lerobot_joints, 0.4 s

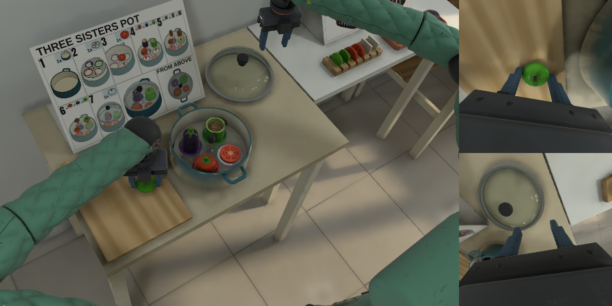R joints 105 25 -96 79 -77 93 -127, 894 -56 962, 0 0 -100, 2 -100 0, 58. L joints -44 113 41 126 100 -76 41, 599 378 829, 0 0 -100, -17 -99 0, 54. Torso joints 460. Base. Camera -20 449 1917, 50 -24 -83, -28 -95 10
{"right_j1.pos": 105.4, "right_j2.pos": 25.0, "right_j3.pos": -95.9, "right_j4.pos": 78.9, "right_j5.pos": -76.8, "right_j6.pos": 93.1, "right_j7.pos": -127.4, "right_grip.pos": 53, "left_j1.pos": -44.3, "left_j2.pos": 113.3, "left_j3.pos": 41.1, "left_j4.pos": 126.3, "left_j5.pos": 99.7, "left_j6.pos": -75.8, "left_j7.pos": 41.5, "left_grip.pos": 49, "t1.pos": 459.8, "forward.pos": 0.0, "left.pos": 0.0, "turn_left.pos": 0.0}

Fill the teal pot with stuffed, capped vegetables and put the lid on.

{"right_j1.pos": 105.4, "right_j2.pos": 25.0, "right_j3.pos": -95.9, "right_j4.pos": 78.9, "right_j5.pos": -76.8, "right_j6.pos": 93.1, "right_j7.pos": -127.4, "right_grip.pos": 53, "left_j1.pos": -44.3, "left_j2.pos": 113.3, "left_j3.pos": 41.1, "left_j4.pos": 126.3, "left_j5.pos": 99.8, "left_j6.pos": -75.7, "left_j7.pos": 41.4, "left_grip.pos": 46, "t1.pos": 459.8, "forward.pos": 0.0, "left.pos": 0.0, "turn_left.pos": 0.0}
